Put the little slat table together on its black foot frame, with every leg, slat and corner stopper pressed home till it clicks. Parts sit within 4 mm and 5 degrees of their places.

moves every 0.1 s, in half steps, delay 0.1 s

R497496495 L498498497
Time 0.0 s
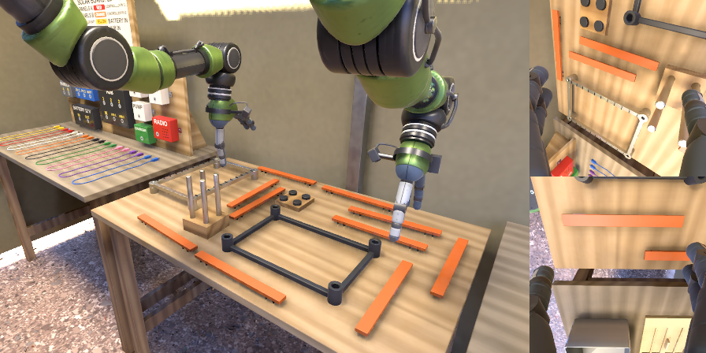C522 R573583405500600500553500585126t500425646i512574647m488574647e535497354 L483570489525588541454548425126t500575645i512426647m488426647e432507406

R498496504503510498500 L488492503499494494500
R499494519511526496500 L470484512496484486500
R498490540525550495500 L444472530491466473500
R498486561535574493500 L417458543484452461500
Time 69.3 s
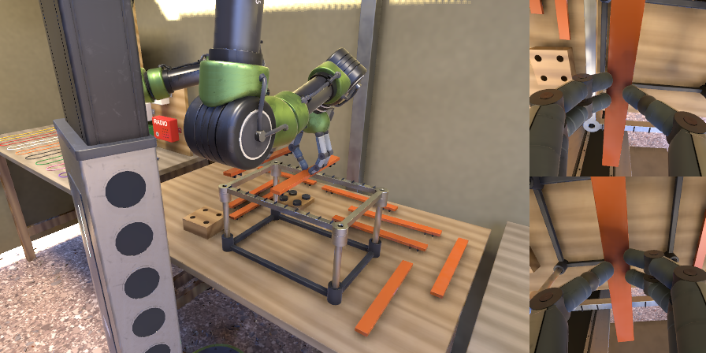C522 R530574452500600500579500439010t500487644i512514646m488514646e491530374 L501573474500600500579500438010t500514644i512486646m488486646e401525473

hold
hold
hold
hold
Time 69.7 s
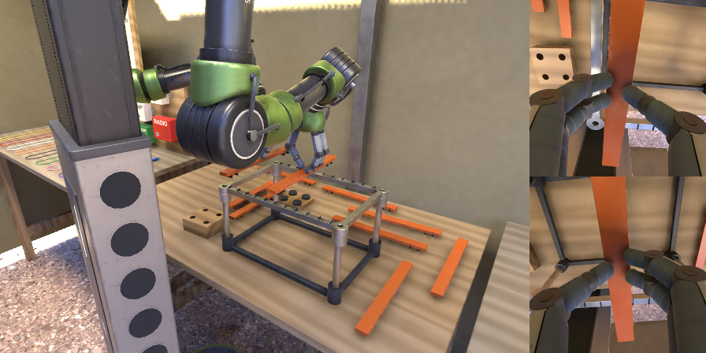C522 R529573453500600500579500439010t500487644i512514646m488514646e491530374 L500573475500600499579499438010t500514644i512486646m488486646e402525473

hold
hold
hold
hold
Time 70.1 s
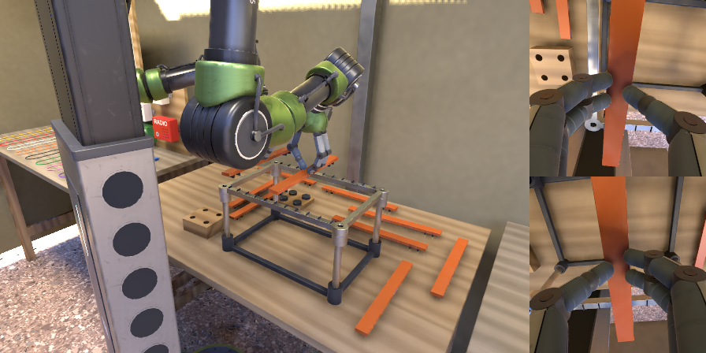C522 R529573453500600500579500439010t500487644i512514646m488514646e491530374 L501573475500600499579499438010t500514644i512486646m488486646e402525473

hold
hold
R502508499 L502508499
R501514497 L502516499
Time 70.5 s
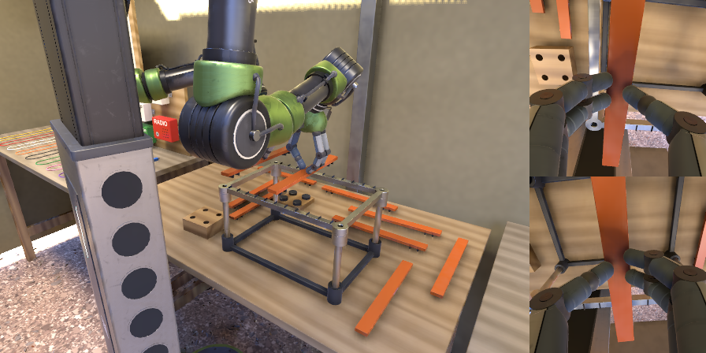C522 R529573453500600500579500439010t500487644i512514646m488514646e491530374 L501573475500600499579499438010t500514644i512486646m488486646e402525473

R501518497500502500500 L502518499
R499514498 L500516500503500501500
R500510500
hold
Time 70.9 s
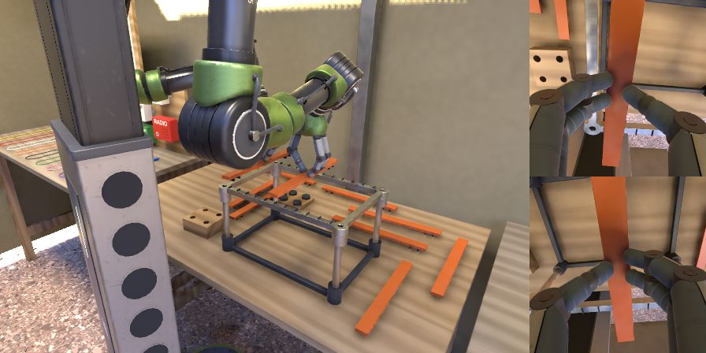C522 R530576452500600500579500438010t500487644i512514646m488514646e491530374 L501576475500600500579500438010t500514644i512486646m488486646e402525473

L499502498500500500500
hold
R499498498 L499500498
hold
R499500498 L500502500
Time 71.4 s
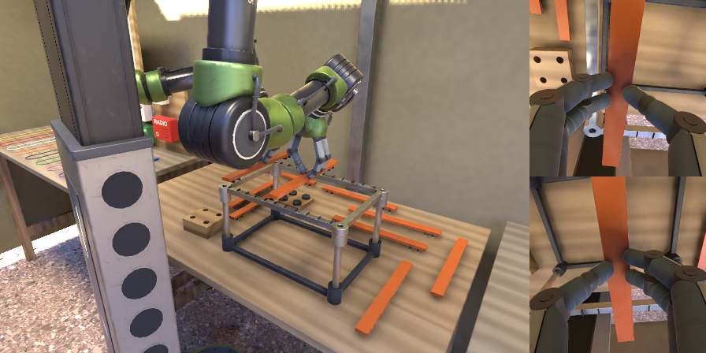C522 R530576453500600500579500438010t500487644i512514646m488514646e491530374 L501576475500600500579500438010t500514644i512486646m488486646e402525473

R498514497 L501514502
R498528497 L501530502
R498536497501500502500 L501536502
R499534498 L499536503
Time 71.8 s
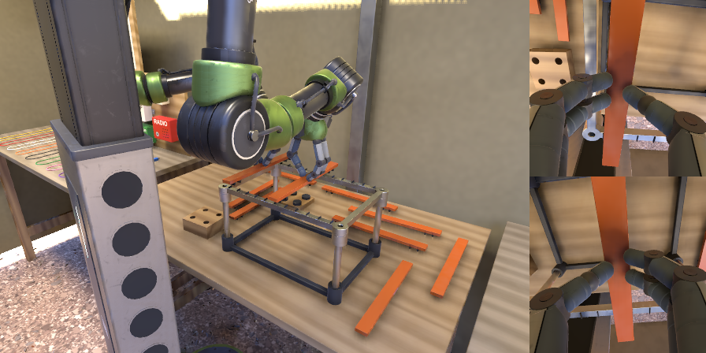C522 R530580452500600500579500438010t500487644i512514646m488514646e490530374 L501580475500600500579500438010t500514644i512486646m488486646e402525473

R499532498 L498534501
R499530498 L498532501
R499530498 L497534499
R499530498 L497542499
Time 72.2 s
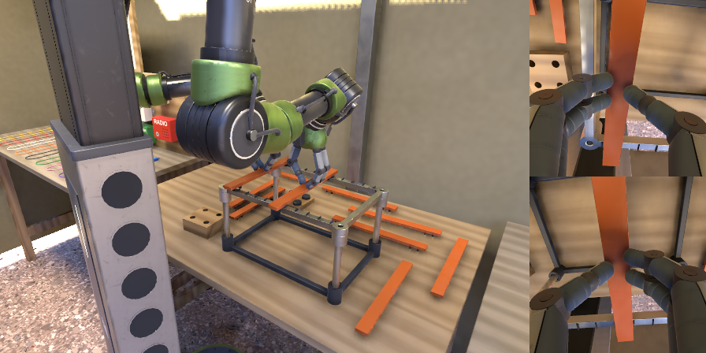C522 R530584452500600501579500438010t500487644i512514646m488514646e490530374 L501582475500600500579500438010t500514644i512487645m488487645e402525473

R499528498 L498544501498500501500
R499530498 L498544501
L498544501
hold
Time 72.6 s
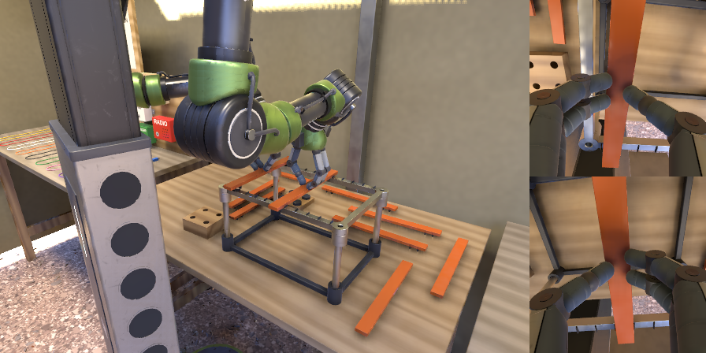C522 R530584453501600501579500438010t500488643i512515645m488515645e490530374 L502582475502600500579499438011t500514643i512486644m488486644e403525472

hold
L498522501
L498502501
L498494501
L498488501
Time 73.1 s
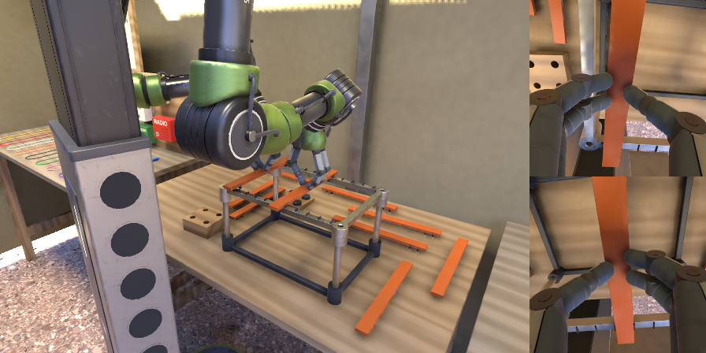C522 R530584453500600501579500438011t500487643i512515645m488515645e490530374 L501582475501600500579500438010t500514644i512487645m488487645e403526472

L499480498
L500472500
L500470500
L503474501
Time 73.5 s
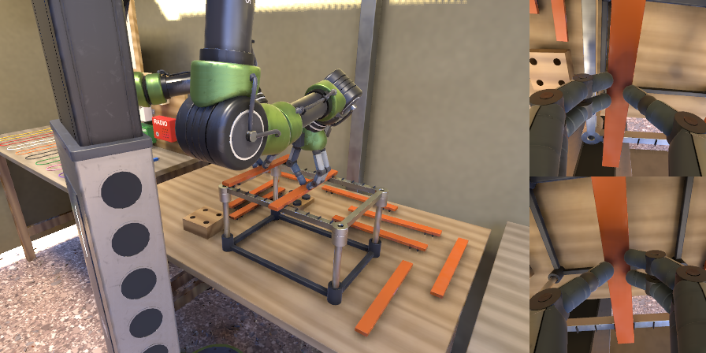C522 R530584453500600501579500438011t500487643i512515645m488515645e490530374 L501579475500600500579499438010t500514644i512487646m488487645e402525472

L503484501
hold
hold
hold
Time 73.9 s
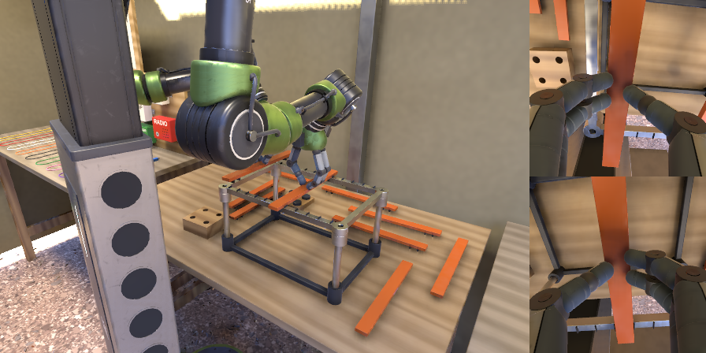C522 R530584453500600501579500438011t500487643i512515645m488515645e490530374 L501576475500600500579500438010t500514644i512487646m488487645e402525472

hold
L501500502
hold
L502500503
hold
L505502504
L504502502
hold
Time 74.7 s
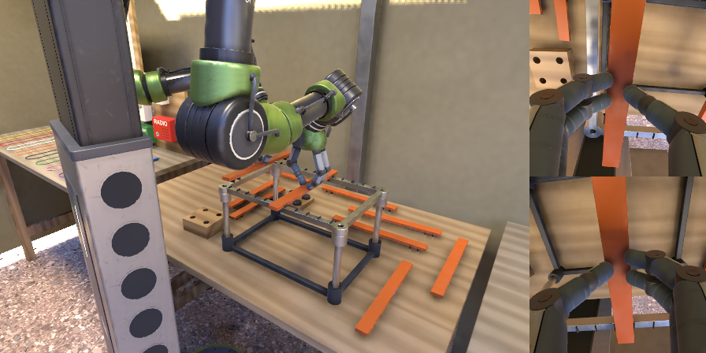C522 R530584453500600501579500438011t500487643i512515645m488515645e490530374 L501576475500600500579500438010t500514644i512487646m488487645e402525472

hold
L501514502
L501528502
L502538503
L501538502501498502500
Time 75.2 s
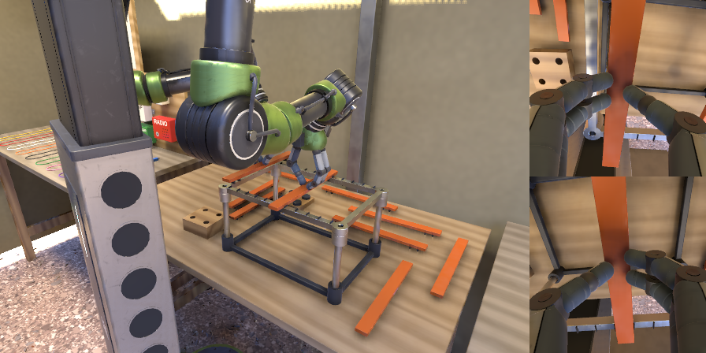C522 R530584453500600501579500438011t500487643i512515645m488515645e490530374 L501579476500600500579500438010t500514644i512487646m488487645e403525472

L501536502
L501532502
L501534502500500500500
L501540502
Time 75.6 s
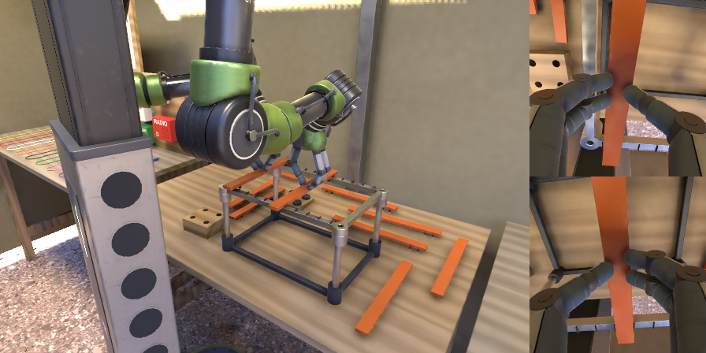C522 R530584453501600501579500438011t500487643i512515645m488515645e490530374 L501582476500600500579500439010t500514644i512487645m488487645e403525472

L501542502
L499542503
L499542503
hold
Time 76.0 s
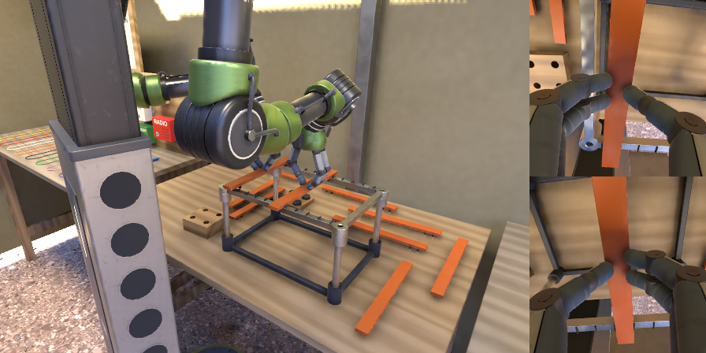C522 R530584453501600501579500438011t500487643i512515645m488515645e490530374 L501582475501600501579499439011t500514643i512486644m488486644e403525472

hold
L499522503
L499504503
L499496503
L501490502
L501482502
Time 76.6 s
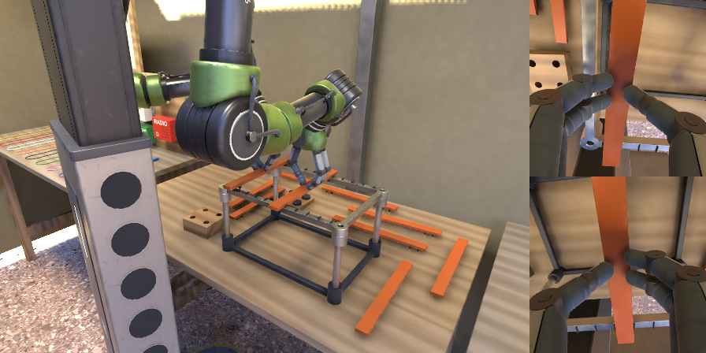C522 R530584453500600501579500438011t500487643i512515645m488515645e490530374 L501582476500600500579500439010t500514644i512487645m488487645e402526472

L501474502
L501472502
L503474501
hold
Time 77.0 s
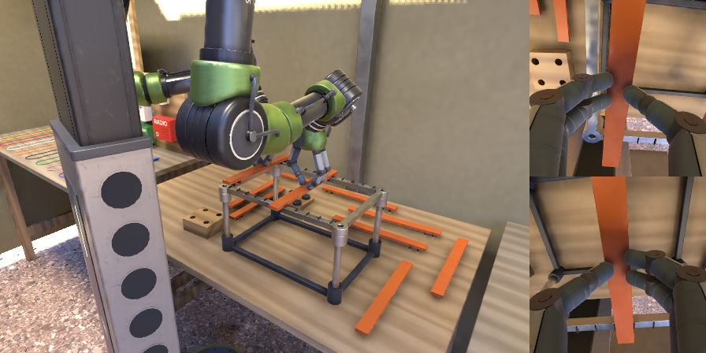C522 R530584453500600501579500438011t500487643i512515645m488515645e490530374 L501578476500600500579500439010t500514644i512487646m488487645e402525472

L503492501
hold
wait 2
L500506500
L499512498
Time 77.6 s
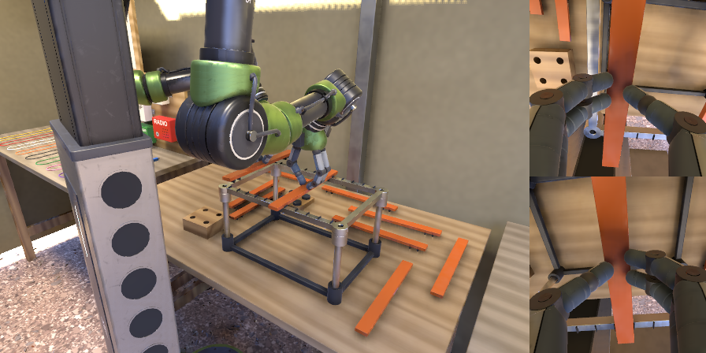C522 R530584453500600501579500438011t500487643i512515645m488515645e490530374 L501577476500600500579500439010t500514644i512487646m488487645e402525472

L499522498
L499526498
L500530500
L500532500
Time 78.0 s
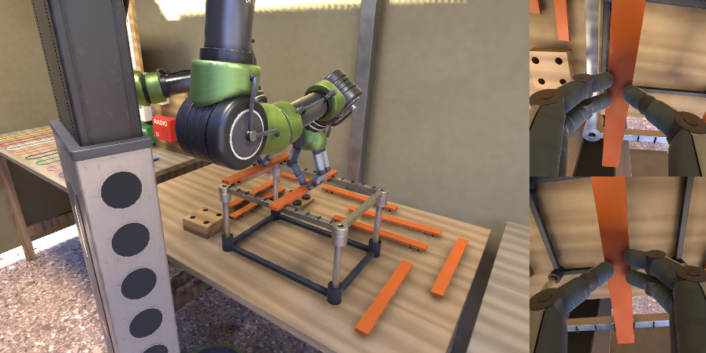C522 R530584453500600501579500438011t500487643i512515645m488515645e490530374 L501580475500600500579500439010t500514644i512487646m488487645e402525472

L501532502
L501532502
L501530502
L501526502
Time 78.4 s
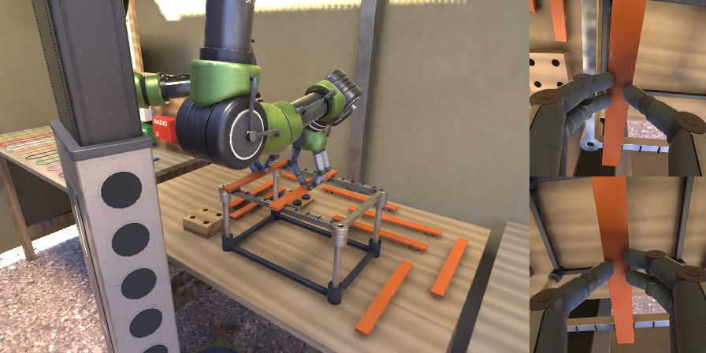C522 R530584453500600501579500438011t500487643i512515645m488515645e490530374 L501584475500600500579500439010t500514644i512487646m488487645e402525472

L501528502
L501528502
hold
hold
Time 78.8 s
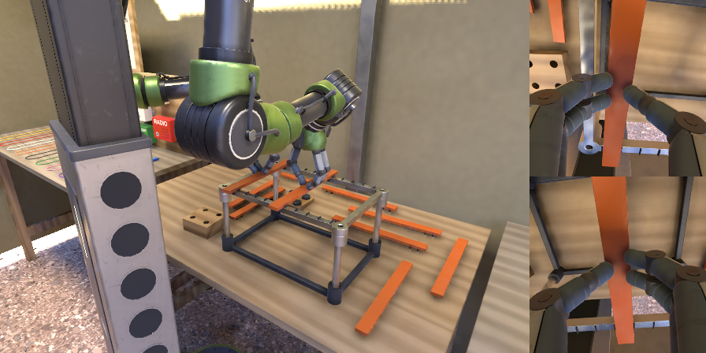C522 R530584453501600501579500438011t500487643i512515645m488515645e490530374 L501584475501600500579499439010t500514643i512486645m488486645e402525472

hold
R498514497t500509497i500492498m500491498 L499516503t500491497i500507498m500508498
R498500497t500507498i500493499m500492499 L499504503t500496499i500503500m500503500
R496486498t500506498i500494499m500493499 L500490500t500502501i500498501m500498501
R498474497t500505499i500495499m500494499 L501476502t500504502i500496502m500497502
R509460488500504500500t500504499i500497499m500497499 L497464515t500505502m500496502
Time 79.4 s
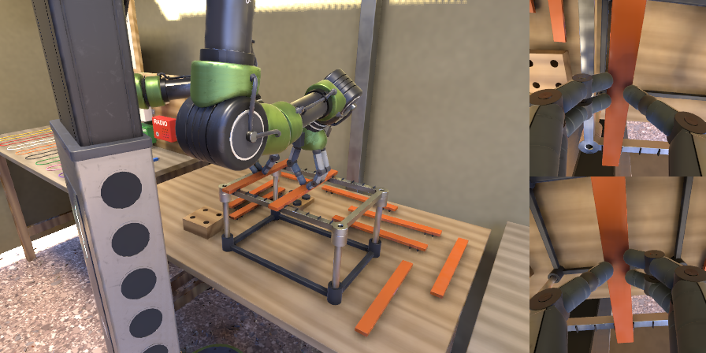C522 R530584452500600500579500438010t500487644i512514646m488514646e490530374 L501584475500600500579500439011t500515644i512486645m488486645e402525473

R532454475500508500500t500502500i500499500m500498500 L490460535500502500500t500503501
R569462447501514497500t500499500i500501500m500501500 L481474571498502501500i500499500m500499500
R601476423501520497500t500493502i500505502m500505502 L476492604
R628490406501526495500 L478516630
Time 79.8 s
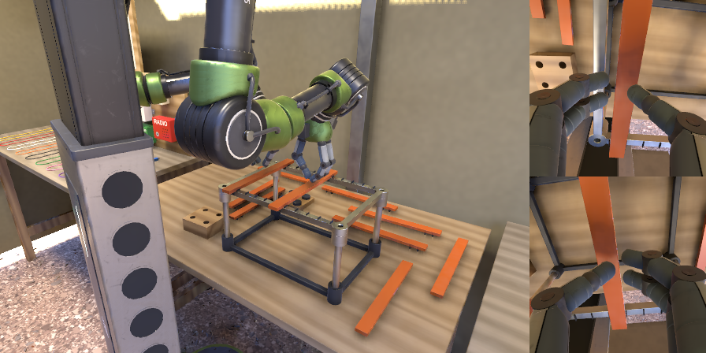C522 R535577448500600501576500435008t500487644i512513645m488513645e488530376 L499578482500600500579500438018t500518645i512483647m488483647e404525466

R641500396500528493500 L479538644
R644516389499526491500 L484564648499500503500
R641534389499522491500 L488584648
R624568392499512494500 L490602644
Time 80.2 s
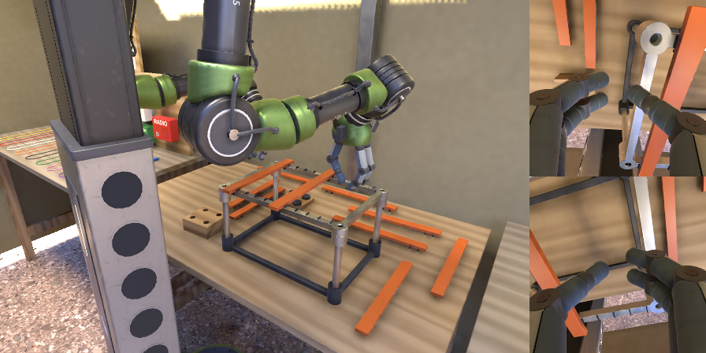C522 R557577432503600502566499425017t500482645i512517647m488516647e489531384 L496584503500600498579499438018t500518645i512483647m488483646e418529462

R605600398498502497500 L490614639503498501500
R573634410498488501500 L489622633
R543656427498478504500 L488626627504496500500
R513664446497470506500 L489620617
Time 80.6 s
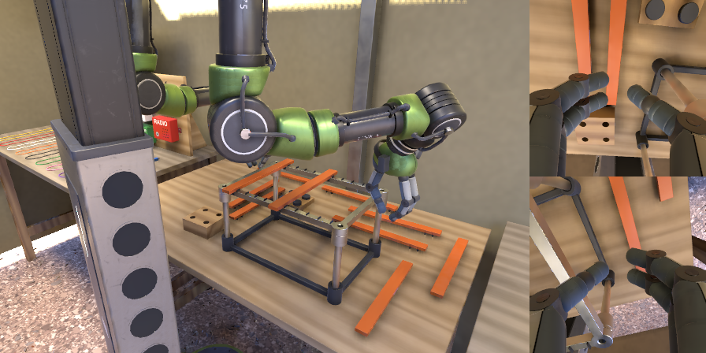C522 R573593417504600502565499424017t500482645i512517647m488516647e499532389 L495602525499600498579499439018t500518645i512483647m488483646e432532471

R494658462496468505500 L488610604504496500500
R485630474496472505500 L490588582
R485598481497478502500 L491564561
R489558488498486501500 L493538536502498499500
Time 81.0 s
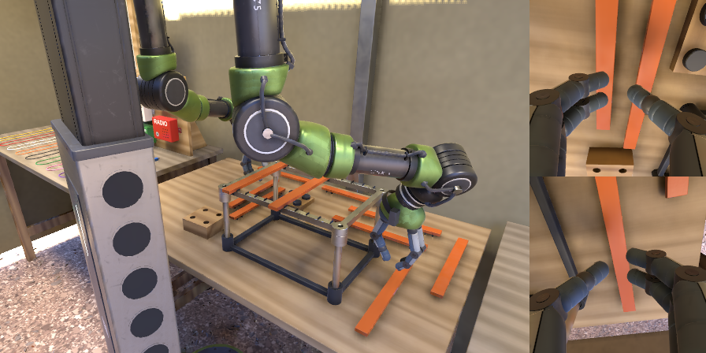C522 R573616411500600501576500435017t500482645i512517647m488516647e506532390 L494619541500600499580500440018t500518645i512483647m488483646e440532483

R492530493
hold
hold
hold
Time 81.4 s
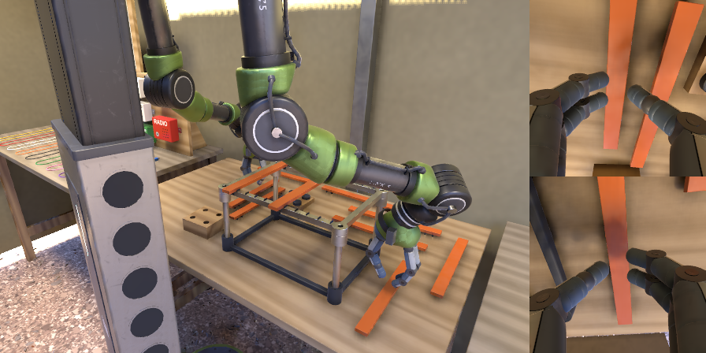C522 R572622410500600500579500439017t500482645i512517647m488516647e507532390 L494622544500600500581500441018t500518645i512483647m488483646e441532486

hold
hold
hold
L498498497
hold
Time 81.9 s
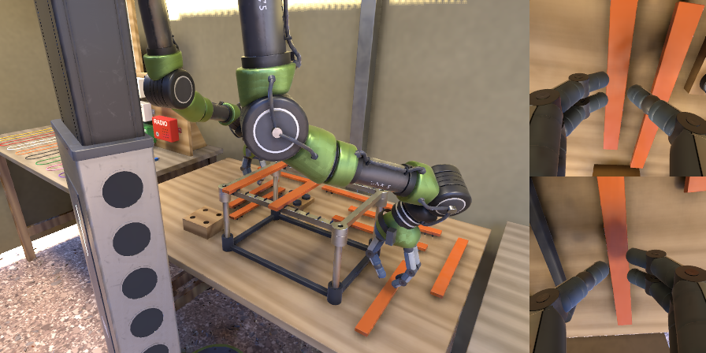C522 R572622410500600500579500439017t500482645i512517647m488516647e507532390 L494622545500600500581500441018t500518645i512483647m488483646e441532486

hold
hold
hold
R500506500499500498500 L496508498501500502500
R500514500498500497500 L494514497502500503500
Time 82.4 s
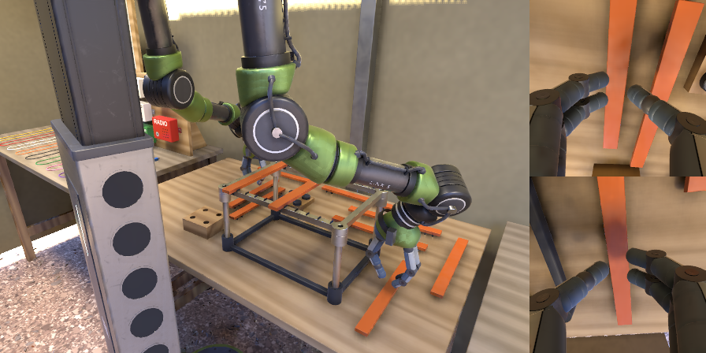C522 R572622410500600500579500439017t500482645i512517647m488516647e507532390 L493622544500600500581500441018t500518645i512483647m488483646e441532485

R500524500 L494524497503500505500
R499530498498502497500 L495530499
R499534498 L496532498
R499532498 L497532499
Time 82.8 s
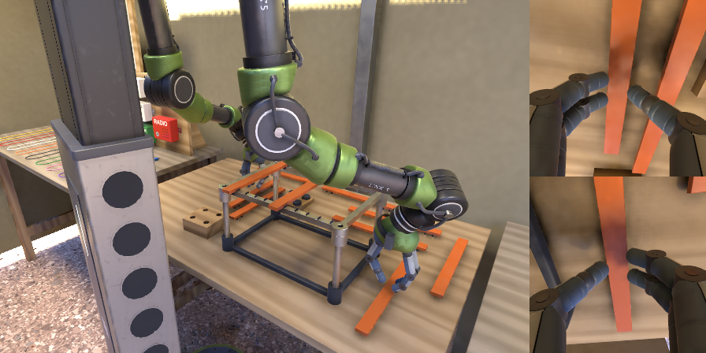C522 R572626410502600499579498438017t500482645i512517647m488516647e509532390 L493626544498600501581503441018t500518645i512483647m488483646e442531487

R499528498 L499528498
R497522499 L499522498
hold
hold
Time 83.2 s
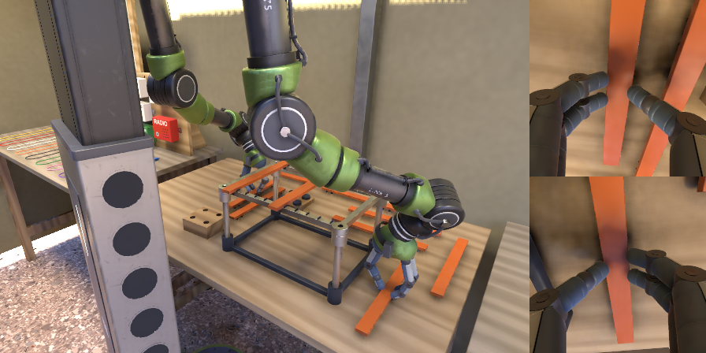C522 R572630410502600499579498438017t500483645i512517647m488516647e510532390 L493630544498600501581503441018t500518645i512483647m488483646e443531488

hold
Rt500499501
Rm500501500 Lt500500501
hold
Rt500503499i500496499m500496499 Lt500497499i500503499m500503499
R499504498497498499500t500505498i500495498m500495498 L497504499500498500500t500496499i500505499m500504499
hold
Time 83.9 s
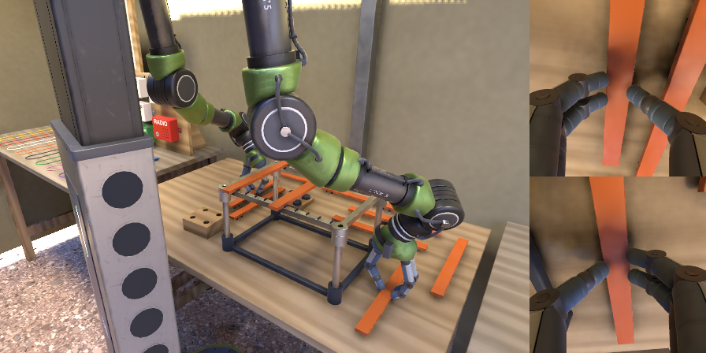C522 R572630410502600499579498438016t500483645i512516646m488516646e511532390 L493630544498600501581502441017t500517645i512483646m488484646e443531488

R500502500i500496499 L497502499t500496499i500504499
Rm500496499 L499500498
R499500498
L499500498
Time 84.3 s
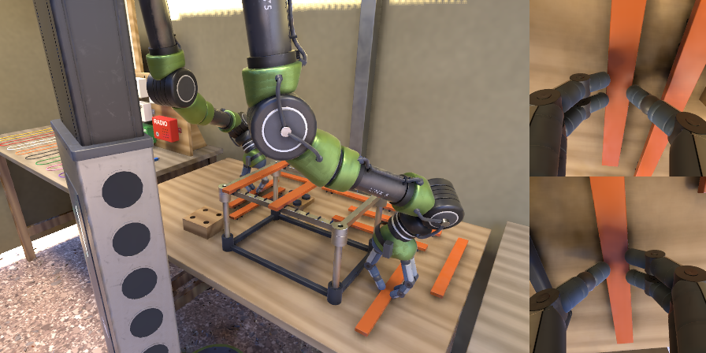C522 R573630410502600498579497439014t500484644i512515646m488514646e511532390 L493630544498600501581502442016t500517645i512484646m488484646e442531488

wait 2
R497500499t500503500i500496499m500497500 L497500499
R497498499t500504499m500497499 Lt500495499i500504499m500504499
Rt500505499i500495499m500496499 L497500499t500495498i500505498m500505498
Rt500506498i500495498m500495498 Lt500494498i500505499m500505499
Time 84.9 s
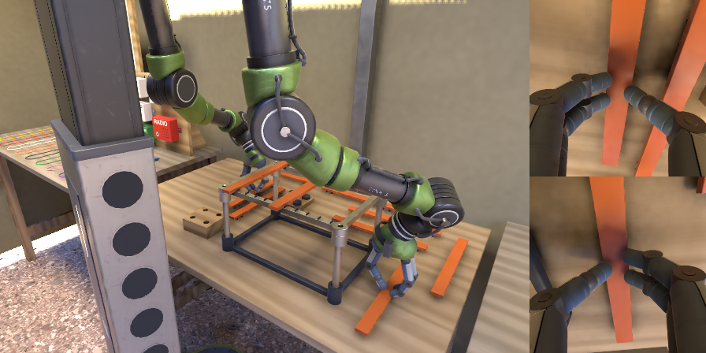C522 R573629410502600498579497439010t500486644i512513646m488513646e510532390 L493630544498600501581502442010t500514644i512487646m488486646e442531488

Rt500507497 L498498497t500494498i500505499m500505499
Ri500494498m500494498 Li500506498m500506498
Rt500508496i500493497m500493497 Lt500492497
R499496498t500509496 L499494498i500507497m500507497
R499488498t500510496i500492497m500492497 L498486501t500491496i500508497m500508497
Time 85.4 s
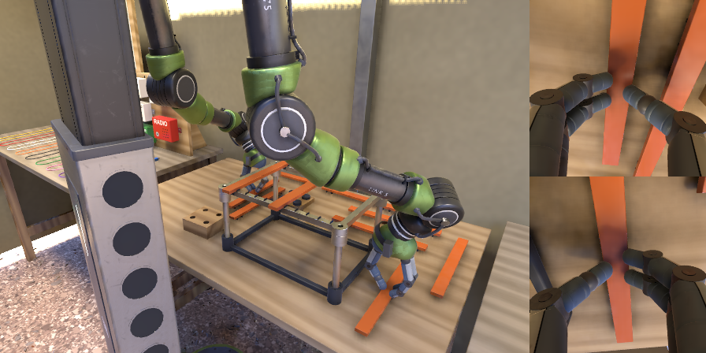C522 R572629410502600498579497439010t500486644i512513646m488513646e510532390 L493629544498600501581503442010t500514644i512487646m488487646e442531488

R499474498 L498472501
R499450498500502500500t500511495i500491496m500491496 L499454494t500489495i500509496m500509496
R497426499501506497500 L501436481t500488495i500510496m500510496
R497394499499514494500 L505416456
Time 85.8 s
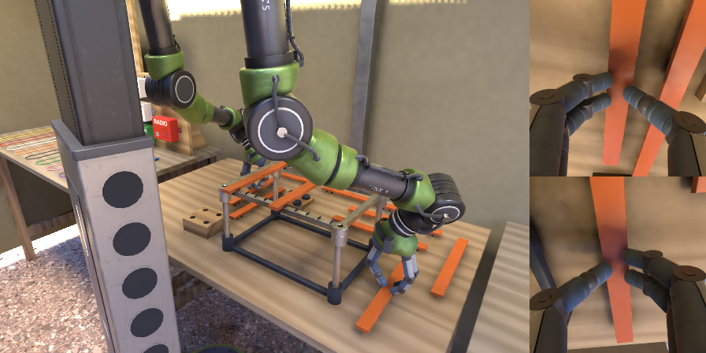C522 R573625410502600498579497439010t500486644i512513646m488513646e507532390 L493625544498600501581502442010t500514644i512487646m488487646e440532485

R495366499497520490500 L508400433
R489344502495524487500 L511386411
R485334506495528484500 L513380398
R478334515494526482500 L515376390499502498500
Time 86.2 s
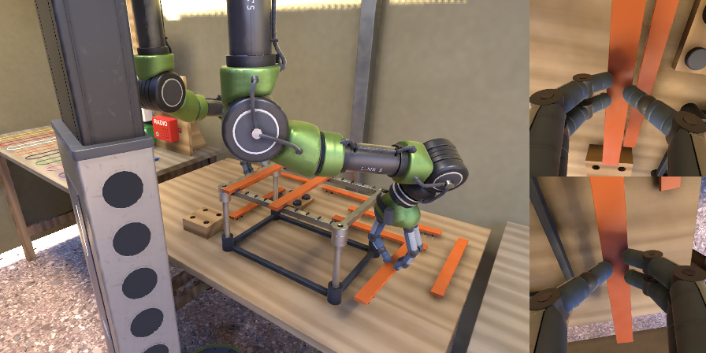C522 R572605410507600495572492431010t500486644i512513646m488513646e495532388 L494610534498600501581503442010t500514644i512487646m488487646e433532472

R473342525494524482500 L517376384
R460360544495520487500 L518376379
R448382562 L521380375
R432416586501504502500 L521386368
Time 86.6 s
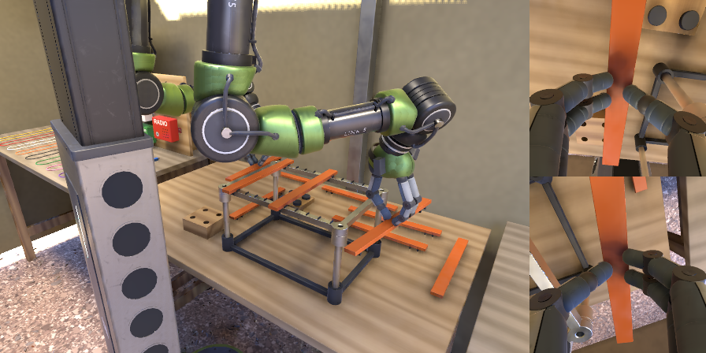C522 R568581414515598491562483423010t500486644i512513646m488513646e486531385 L497590516498600502581503441010t500514644i512487646m488487646e422530464

R417448601506494510500 L524396362498502497500
R401478612508484518500 L529416354
R391498616511476524500 L533438349496504498500
R388512610510470522500 L534472354
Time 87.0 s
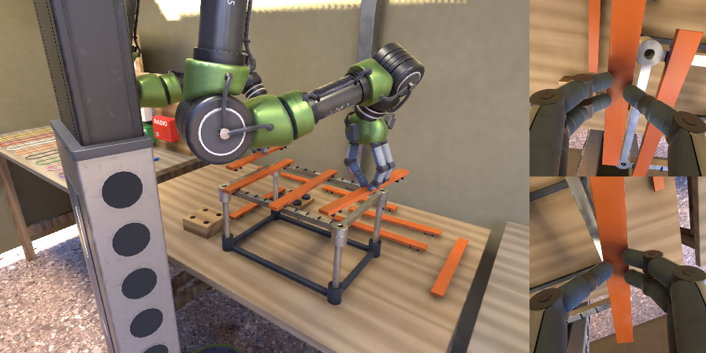C522 R555572430511599493565487425010t500486644i512513646m488513646e486530380 L501575495499600502580502440010t500514644i512487646m488487646e410527466

R393522599511470519500 L531502365496504498500
R411524581509474516500 L525522391
R431520560509480511500 L519526417496502498500
R456514537 L512520449
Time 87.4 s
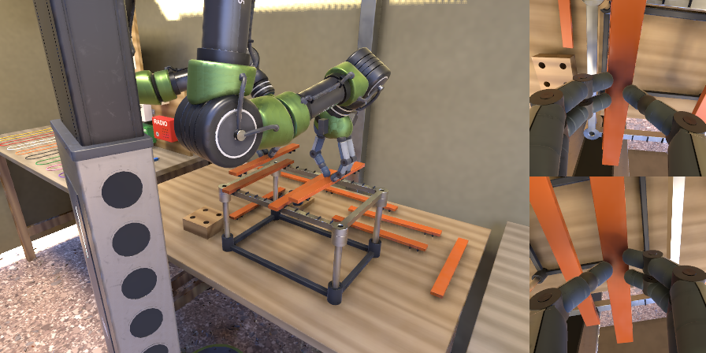C522 R540575445502600498576497435010t500486644i512513646m488513646e489530377 L506574475499600501579502439010t500514644i512487646m488487646e407527475

hold
R491504505501496502500
hold
hold
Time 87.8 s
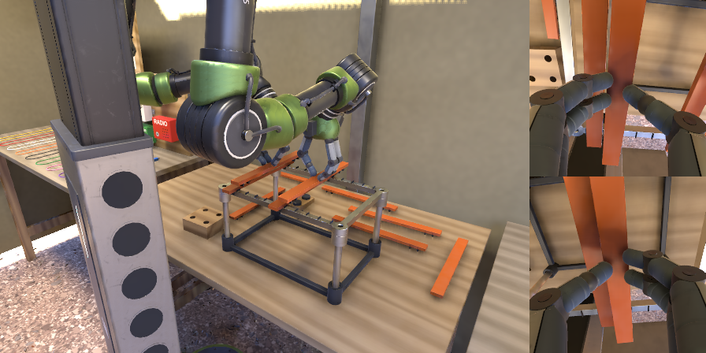C522 R536576448500600500579500438010t500486644i512513646m488513646e489530376 L507576470500600500579500439010t500514644i512487646m488487646e407527477

hold
L496506500
R498500501 L496512500
R498514501 L494520501
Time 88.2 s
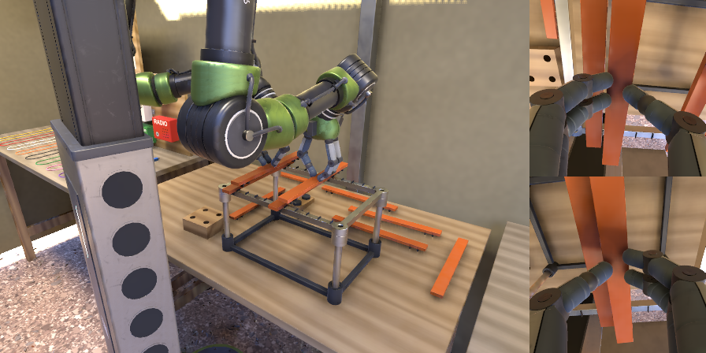C522 R536577448500600500579500439010t500486644i512513646m488513646e490530376 L507577470500600500579500439010t500514644i512487646m488487646e407527476

R498526501 L496526500
R500536500 L496530500
R500536500 L497532499
R499534498 L500530500
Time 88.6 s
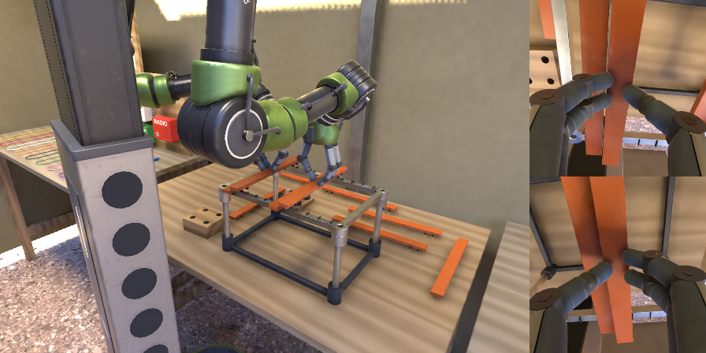C522 R536581448500600500579500439010t500486644i512513646m488513646e490530376 L506581471500600500579500439010t500514644i512487646m488487646e406527476

R499530498 L500530500
R499528498 L500528500
R499528498 L497528499
R499530498 L497530499
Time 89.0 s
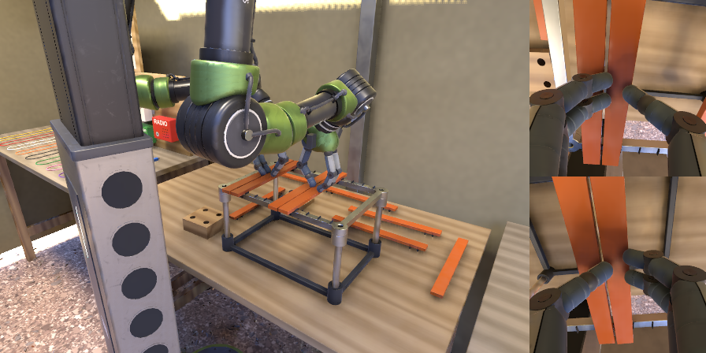C522 R536584448501600500579500439010t500487643i512514645m488514645e489530376 L506584471500600500579500439010t500514644i512487646m488486645e407527476

L500530500
L500530500
R500528500499500503500
hold
hold
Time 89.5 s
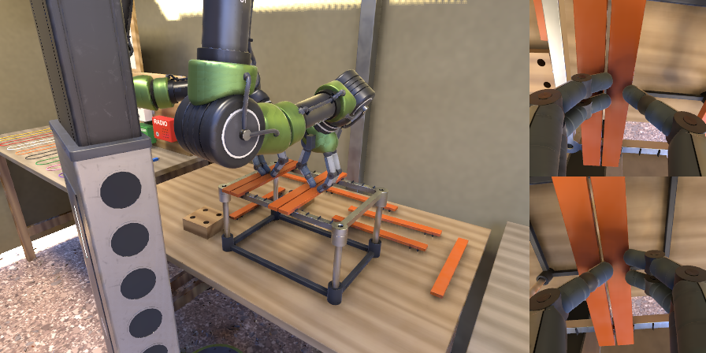C522 R536584448501600501579499439011t500487643i512514645m488514645e490530376 L506584471500600501579500439010t500514644i512486645m488486645e407527476

R499514498t500509497i500491498m500491498 L500516500i500510498m500510498
R499502498t500508498i500492499m500492499 L499504498t500492497i500507499m500507499
R499490498t500507498i500493499 L499490498t500499500i500501501m500501501
R499476498t500506499i500494499m500494499 L499478498t500504501i500497501m500497501
R508462507501506502500t500504499i500496499m500496499 L496466509t500504501i500496501m500496501
